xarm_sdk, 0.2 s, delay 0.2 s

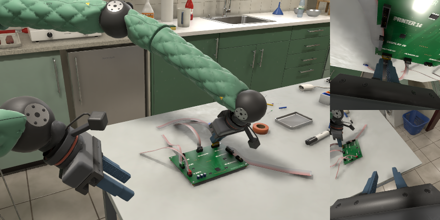R 761 -274 169, 66 24 -71, 34 -94 0, 41. L 962 133 42, -33 50 -80, -83 -55 0, 12. Camera 882 -697 536, -10 90 -43, 99 11 1
right.set_servo_cartesian([761.0, -273.7, 169.3, -179.9, -45.0, 19.8])
right.set_gripper_position(314)
left.set_servo_cartesian([962.4, 133.2, 41.9, 179.8, 36.6, -56.6])
left.set_gripper_position(90)

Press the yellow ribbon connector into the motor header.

right.set_servo_cartesian([761.6, -273.7, 168.8, -179.8, -44.9, 19.7])
left.set_servo_cartesian([961.6, 133.4, 27.1, 179.7, 36.4, -56.6])
